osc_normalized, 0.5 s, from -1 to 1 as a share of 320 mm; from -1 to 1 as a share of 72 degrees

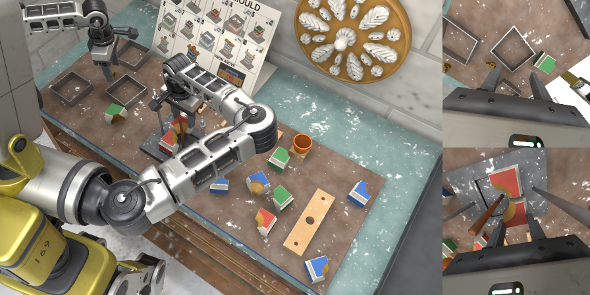R 437 -158 951, 0 0 -100, 27 96 0, 44. L 509 100 993, 0 0 -100, -97 -25 0, 59. Base. Camera -193 -488 1893, 51 18 -84, 33 -94 0

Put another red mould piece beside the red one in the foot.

[-0.016, -0.004, -0.017, 0.000, 0.000, 0.000, 0.40, 0.000, 0.000, 0.000, 0.000, 0.000, 0.000, -0.07, 0.000, 0.000, 0.000]
